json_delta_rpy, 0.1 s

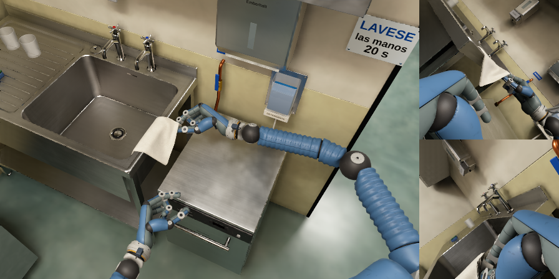R 941 202 185, 9 95 -31, 99 -5 16, 0, tips 28 63 196, 31 86 198, 11 72 101, -19 69 90. L 635 302 93, 17 -98 -9, -99 -17 0, 28, tips 26 -37 198, 27 -113 200, 11 -70 120, -18 -65 107. Camera 29 428 1335, 56 -23 -80, -35 -94 2

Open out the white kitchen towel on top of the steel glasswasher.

{"right": {"position": {"x": -6.7, "y": -1.2, "z": 17.0}, "rotation": {"roll": -3.3, "pitch": -2.2, "yaw": 1.0}, "index": {"index_x": -0.1, "index_y": -1.5, "index_z": -0.5}}}
